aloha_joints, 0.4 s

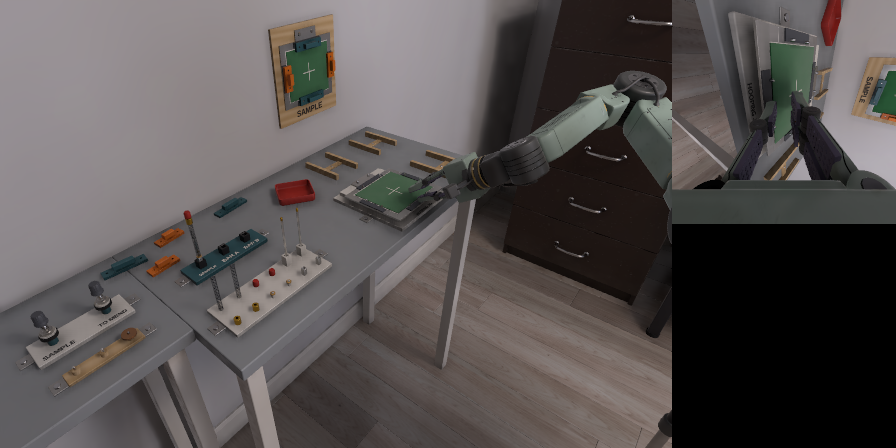R joints 54 102 -85 140 -134 80 1, 724 101 55, 82 5 -57, 57 3 82, 18. Torso joints 608. Base. Camera 255 823 567, 59 -56 -58, -71 -71 -3
[0.948, 1.784, -1.481, 2.438, -2.334, 1.398, 0.010, 0.15, 0.608, 0.000, 0.000, 0.000]

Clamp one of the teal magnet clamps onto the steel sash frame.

[0.966, 1.809, -1.409, 2.460, -2.263, 1.418, 0.000, 0.23, 0.608, 0.000, 0.000, 0.000]
